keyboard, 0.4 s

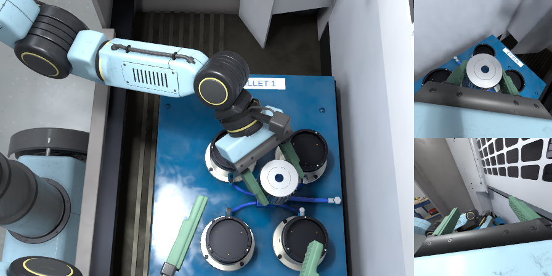R 48 481 67, 36 7 93, 93 5 -37, 110. L 121 787 188, 47 62 -63, -80 0 -60, 67. Camera 928, 0 95 32, 100 0 0

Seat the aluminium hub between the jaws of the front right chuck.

L> a52 s58 e7 x10
